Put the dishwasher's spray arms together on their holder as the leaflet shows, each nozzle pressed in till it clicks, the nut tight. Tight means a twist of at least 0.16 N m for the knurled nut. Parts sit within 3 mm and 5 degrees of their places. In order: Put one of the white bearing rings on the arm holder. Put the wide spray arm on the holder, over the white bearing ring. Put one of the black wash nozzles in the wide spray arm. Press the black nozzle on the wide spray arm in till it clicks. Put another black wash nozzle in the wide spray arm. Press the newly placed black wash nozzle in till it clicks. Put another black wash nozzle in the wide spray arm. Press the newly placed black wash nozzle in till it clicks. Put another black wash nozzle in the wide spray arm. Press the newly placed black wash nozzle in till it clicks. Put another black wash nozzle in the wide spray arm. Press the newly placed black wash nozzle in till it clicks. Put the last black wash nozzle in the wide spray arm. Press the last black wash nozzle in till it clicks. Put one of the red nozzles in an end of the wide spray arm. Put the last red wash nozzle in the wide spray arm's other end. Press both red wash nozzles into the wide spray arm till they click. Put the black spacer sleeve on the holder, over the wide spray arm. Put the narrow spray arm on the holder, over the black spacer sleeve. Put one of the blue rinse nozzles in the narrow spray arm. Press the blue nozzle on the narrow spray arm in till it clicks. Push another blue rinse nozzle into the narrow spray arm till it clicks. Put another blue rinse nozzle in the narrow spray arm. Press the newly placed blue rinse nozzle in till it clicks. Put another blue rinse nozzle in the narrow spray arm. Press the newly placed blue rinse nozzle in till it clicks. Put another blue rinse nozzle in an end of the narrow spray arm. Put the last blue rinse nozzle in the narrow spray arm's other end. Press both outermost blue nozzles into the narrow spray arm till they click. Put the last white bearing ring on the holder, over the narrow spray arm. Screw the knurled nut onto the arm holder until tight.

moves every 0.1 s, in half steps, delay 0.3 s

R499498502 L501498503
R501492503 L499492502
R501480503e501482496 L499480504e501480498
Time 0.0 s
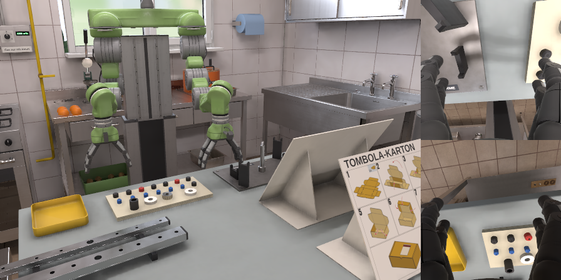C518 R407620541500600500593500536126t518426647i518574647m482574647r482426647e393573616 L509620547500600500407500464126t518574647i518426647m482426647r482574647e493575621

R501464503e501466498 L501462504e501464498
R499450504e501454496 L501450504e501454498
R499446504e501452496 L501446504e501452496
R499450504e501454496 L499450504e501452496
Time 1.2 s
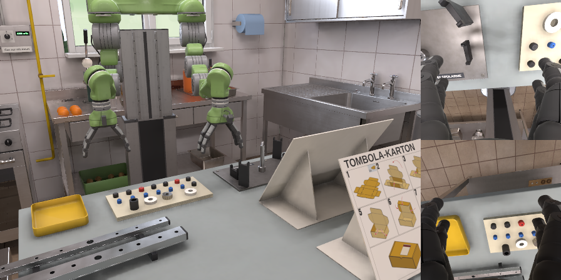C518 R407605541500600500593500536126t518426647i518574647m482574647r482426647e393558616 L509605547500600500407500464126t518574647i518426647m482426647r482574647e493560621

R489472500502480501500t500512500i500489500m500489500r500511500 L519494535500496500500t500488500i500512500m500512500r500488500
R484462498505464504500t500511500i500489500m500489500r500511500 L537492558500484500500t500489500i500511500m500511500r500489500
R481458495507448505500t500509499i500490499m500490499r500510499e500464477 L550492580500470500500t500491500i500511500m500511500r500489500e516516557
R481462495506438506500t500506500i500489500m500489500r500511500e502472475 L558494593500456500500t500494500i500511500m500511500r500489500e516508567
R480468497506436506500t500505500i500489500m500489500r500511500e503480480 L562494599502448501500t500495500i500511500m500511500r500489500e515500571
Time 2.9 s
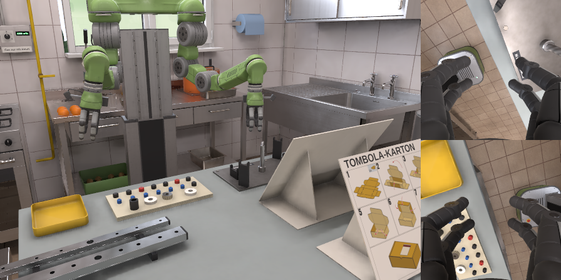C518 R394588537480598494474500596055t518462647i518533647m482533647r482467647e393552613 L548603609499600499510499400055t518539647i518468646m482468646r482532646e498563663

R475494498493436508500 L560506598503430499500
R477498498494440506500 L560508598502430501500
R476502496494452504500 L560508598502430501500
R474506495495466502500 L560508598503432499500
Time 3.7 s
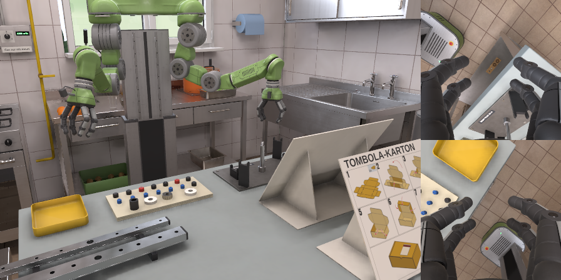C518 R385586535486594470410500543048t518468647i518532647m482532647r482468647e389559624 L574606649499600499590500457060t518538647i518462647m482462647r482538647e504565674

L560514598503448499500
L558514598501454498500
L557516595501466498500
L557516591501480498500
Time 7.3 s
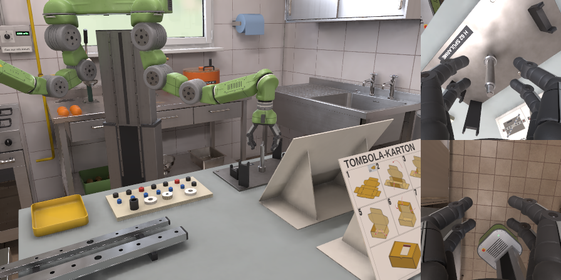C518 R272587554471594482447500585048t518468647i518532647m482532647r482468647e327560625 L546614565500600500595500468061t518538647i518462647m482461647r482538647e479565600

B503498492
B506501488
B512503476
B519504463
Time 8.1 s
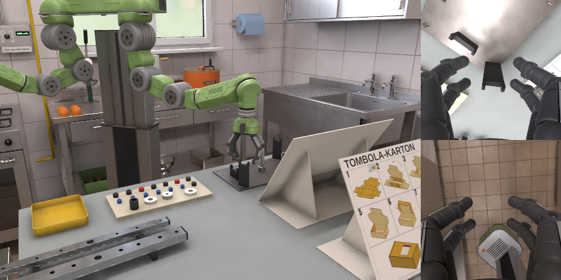C518 R254586566468594486461500592048t518468647i518532647m482532647r482468647e319560627 L527614533499600499589500453061t518538647i518462647m482461647r482538647e465565577

B540506423
B540506422
B540506423
B538506425
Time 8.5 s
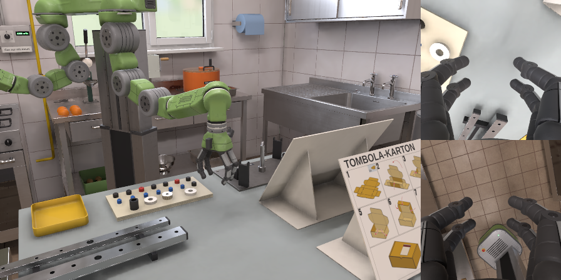C518 R238587577466594493479500598048t518468647i518532647m482532647r482468647e314560626 L500614495500600500579500438061t518538647i518462647m482461647r482538647e451565555

B536505431
B531504439
B527504448
B521504459
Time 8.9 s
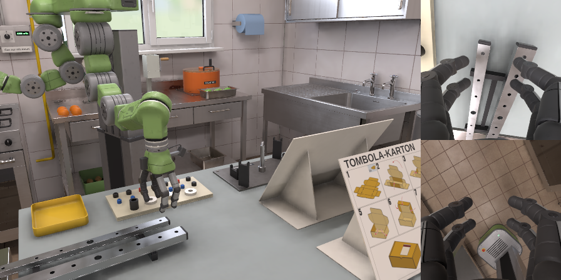C518 R222587595465594501501500600048t518468647i518532647m482532647r482468647e307560626 L460614457500600500563500422061t518538647i518462647m482461647r482538647e425565526

B514503472
B507502485
hold
hold
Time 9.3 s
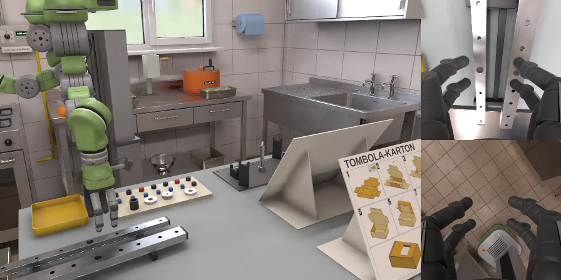C518 R214587609466594505515500599048t518468647i518532647m482532647r482468647e303560628 L430614439500600500551500414061t518538647i518462647m482461647r482538647e403565510

hold
hold
hold
L503498481
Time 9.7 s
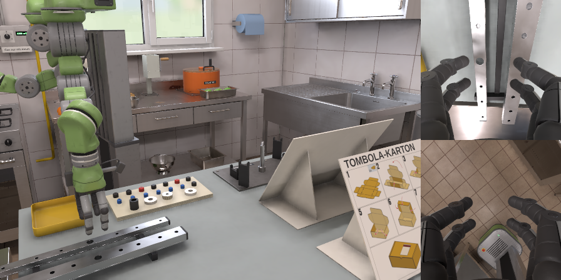C518 R215586611466594506517500599048t518468647i518532647m482532647r482468647e303560628 L427614437499600500550500413061t518538647i518462647m482461647r482538647e399565508

L515500460
L525522442500498500500
L527548436
L520562453498498499500
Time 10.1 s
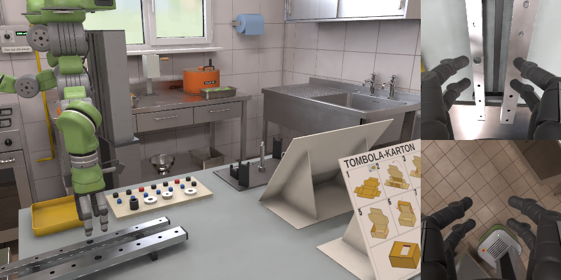C518 R214587611466594506517500599048t518468647i518532647m482532647r482468647e302560628 L428614434500600500550500413061t518538647i518462647m482461647r482538647e400564506

L508562477
L501554496
L498542503
L498524506
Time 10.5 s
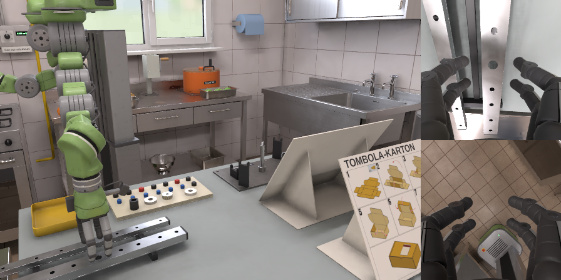C518 R214586610466594506517500599048t518468647i518532647m482532647r482468647e302560628 L432626422500600501551501414061t518538647i518462647m482461647r482538647e404559494

hold
hold
Lt500497500i500503500m500503500r500497500
Lt500495500i500505500m500505500r500495500
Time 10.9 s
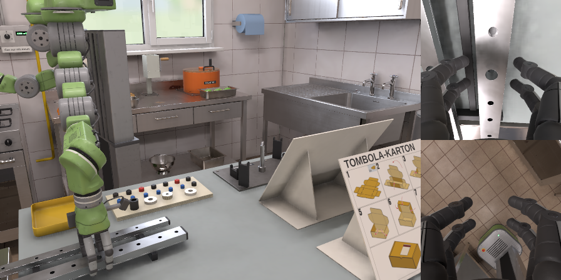C518 R214587611466594506517500599048t518468647i518532647m482532647r482468647e302560628 L432632422500600500551500414061t518538647i518462647m482461647r482538647e404560494

L501498503t500495500i500505500m500505500r500495500
Lt500495500i500505500m500505500r500495500
Lt500495500i500505500m500505500r500495500
Lt500495500i500505500m500505500r500495500
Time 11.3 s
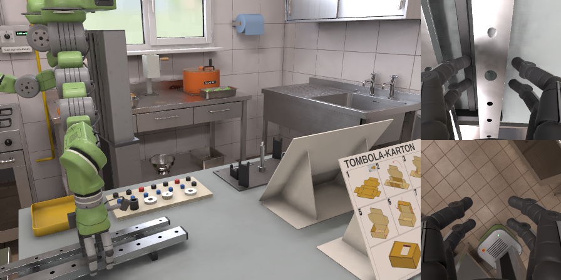C518 R214586610466594506517500599048t518468647i518532647m482532647r482468647e302560628 L432632422500600500551500414053t518534647i518466647m482465647r482535647e404561494

Lt500495500i500506500m500506500r500495500
Lt500495500i500506500m500506500r500495500
Lt500495500i500506500m500506500r500495500
Lt500500499i500501500m500501500r500495500
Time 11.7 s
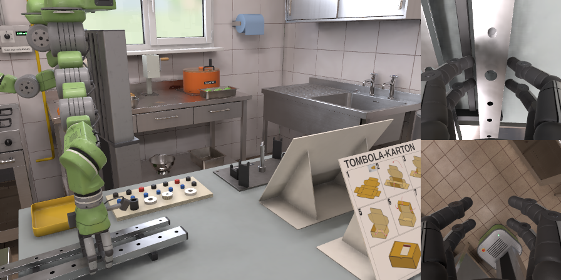C518 R214587611466594506517500599048t518468647i518532647m482532647r482468647e302560628 L432632422500600500551500414042t518529647i518471647m482470647r482530647e404561494

Lt500494498i500509497m500509497r500492498
Lt500483494i500525491m500524491r500477491
Lt500473490i500537483m500537483r500464483
L501494503t500471488i500540480m500540480r500460480
L501474503r500461481
L501452503
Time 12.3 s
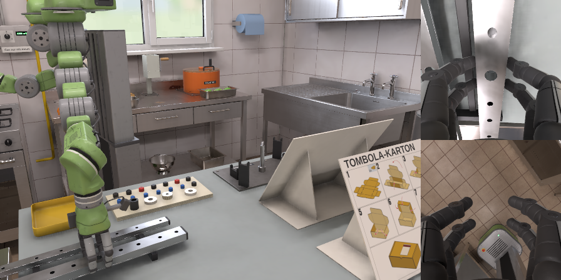C518 R214587611466594506517500599048t518468647i518532647m482532647r482468647e302560628 L432632422500600500551500414034t518525646i518475646m482475646r482525646e404561494

L495430504500504500500
L486418507500510500500
L463412511500524500500
L439414519500538500500
